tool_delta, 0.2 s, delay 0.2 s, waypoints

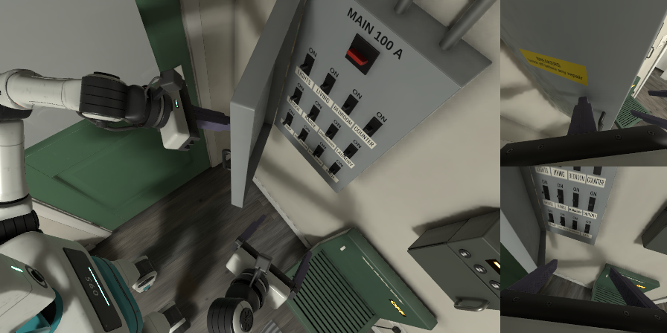R 122 684 98, 48 64 60, 78 0 -63, 128. L -4 514 312, 75 62 23, 29 0 -96, 0. Camera 1906, 5 92 39, 100 -6 0

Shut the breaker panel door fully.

R500500500500500500500 L517521539500505500500
